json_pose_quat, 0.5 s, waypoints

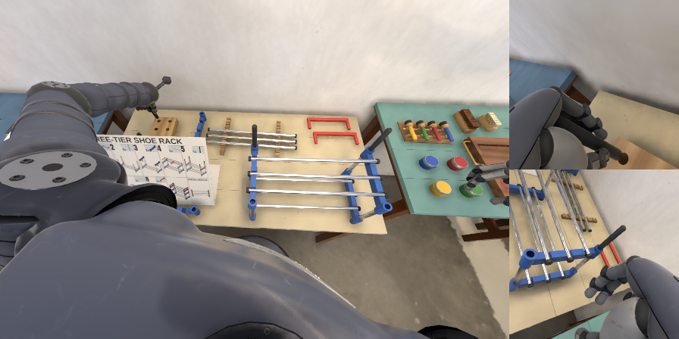R 471 -400 343, 0 0 -100, 42 91 0, 36, tips 15 21 124, 24 72 126, 6 72 125, -10 40 66, -21 40 60. L 482 730 111, 6 14 -99, -18 -97 -15, 9, tips 15 -33 124, 23 -56 125, 6 -58 125, -10 -41 57, -22 -42 52. Base. Head 25 63. Camera 108 27 751, 41 19 -89, 42 -91 0
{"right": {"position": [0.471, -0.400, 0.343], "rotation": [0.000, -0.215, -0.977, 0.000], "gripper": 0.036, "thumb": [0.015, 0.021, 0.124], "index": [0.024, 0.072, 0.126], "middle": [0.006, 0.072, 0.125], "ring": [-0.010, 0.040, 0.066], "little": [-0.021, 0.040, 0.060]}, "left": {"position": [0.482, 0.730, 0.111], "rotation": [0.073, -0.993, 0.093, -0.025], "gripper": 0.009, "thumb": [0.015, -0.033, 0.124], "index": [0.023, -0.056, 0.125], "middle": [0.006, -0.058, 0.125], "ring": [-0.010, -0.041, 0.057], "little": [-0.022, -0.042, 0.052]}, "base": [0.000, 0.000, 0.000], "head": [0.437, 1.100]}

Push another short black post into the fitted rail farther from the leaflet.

{"right": {"position": [0.470, -0.399, 0.343], "thumb": [0.015, 0.020, 0.124], "middle": [0.005, 0.072, 0.125], "little": [-0.021, 0.040, 0.059]}, "left": {"position": [0.479, 0.673, 0.231], "rotation": [0.017, -0.978, 0.209, -0.009], "gripper": 0.000, "thumb": [0.016, -0.043, 0.121], "index": [0.022, -0.050, 0.123], "middle": [0.006, -0.054, 0.123], "ring": [-0.010, -0.043, 0.056], "little": [-0.021, -0.042, 0.051]}, "base": [0.000, 0.000, 0.001]}
